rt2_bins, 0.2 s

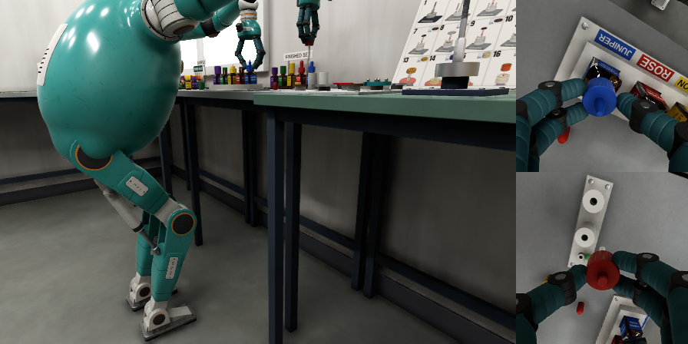R 516 -305 1027, 0 0 -100, -95 -33 0, 17, tips 0 -19 145, 12 16 146, -12 15 146. L 399 -123 951, 0 0 -100, -44 90 0, 23, tips 0 20 145, 12 -22 146, -12 -19 146. Base. Camera -270 -1100 883, 56 78 -28, 81 -58 -2

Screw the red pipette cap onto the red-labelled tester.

0 128 128 128 128 128 128 250 128 128 128 128 129 129 128 128 128 128 128 128 128 128 128 201 128 128 128 128 128 128 128 128 128 128 128 128
